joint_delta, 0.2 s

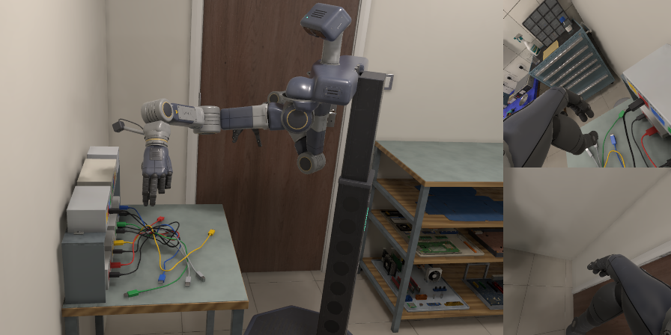R joints 27 5 -3 128 14 -98 -17, 390 -279 134, 0 0 -100, 100 0 0, 96, tips 15 -12 123, 21 106 124, 4 106 125, -13 107 122, -28 104 102. L joints 11 81 70 72 -96 -76 39, 372 646 249, 3 2 -100, 48 -88 0, 23, tips 15 -28 124, 23 -66 126, 6 -66 126, -10 -40 66, -22 -40 59. Torso joints 661. Base. Camera -224 1760 834, 26 -90 -36, -95 -30 8

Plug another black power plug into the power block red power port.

L534507485411485479583501t500500500i500500500m500500500r500500499l500500500 B500500500
